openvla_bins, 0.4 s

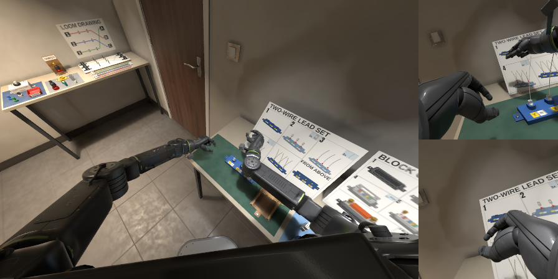R 207 -34 707, -24 -50 83, 87 -49 -4, 6, tips 12 26 105, 13 52 106, 6 37 62, -8 34 55, -18 33 50. L 19 43 742, 69 46 56, -51 86 -8, 8, tips 13 -24 105, 13 -54 105, 5 -37 62, -8 -34 55, -18 -33 50. Base. Camera 696, 0 -63 -77

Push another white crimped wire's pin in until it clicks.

120 108 120 128 128 128 17 128 128 128 128 128 128 128 128 128 128 128 128 128 128 128 128 128 128 128 128 128 27 128 128 128 128 128 128 128 128 128 128 128 128 128 128 128 128 128 128
